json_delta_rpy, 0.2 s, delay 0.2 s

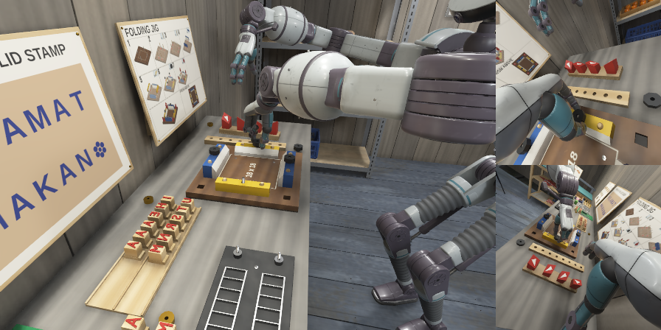R 716 -461 210, 0 1 -100, 49 87 1, 119, tips 22 -35 139, 30 150 140, 6 151 141. L 719 -171 68, -1 0 -100, -41 91 1, 16, tips 21 -33 153, 23 -84 155, 9 -54 92. Camera 893 695 479, -14 -86 -50, -99 15 1

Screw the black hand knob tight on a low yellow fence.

{"right": {"position": {"x": 0.1, "y": 0.1, "z": 0.0}}, "left": {"position": {"x": 0.0, "y": 0.0, "z": 0.7}, "rotation": {"roll": 0.0, "pitch": 0.0, "yaw": -2.2}, "grip": 0.00, "thumb": {"thumb_x": 0.6, "thumb_y": -4.2, "thumb_z": -2.2}, "index": {"index_x": 1.0, "index_y": 4.5, "index_z": -2.6}, "middle": {"middle_x": 0.1, "middle_y": -0.5, "middle_z": -2.4}}}
